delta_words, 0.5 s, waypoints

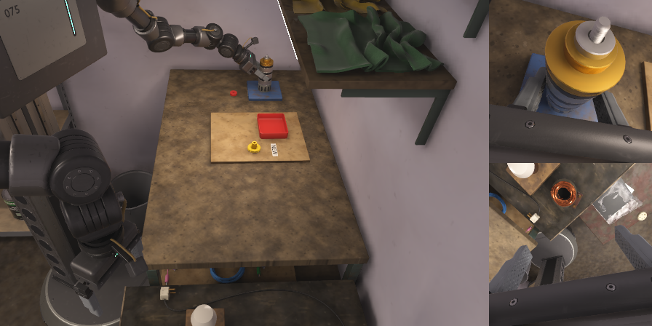R -208 645 365, 0 100 0, -42 0 -91, 110. L 124 840 1478, 78 63 5, 6 0 -100, 58. Base. Camera 929, 3 68 73, 100 -4 0

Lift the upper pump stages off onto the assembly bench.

R right 0 L up 30 tipaway 0 close 10 B500500500
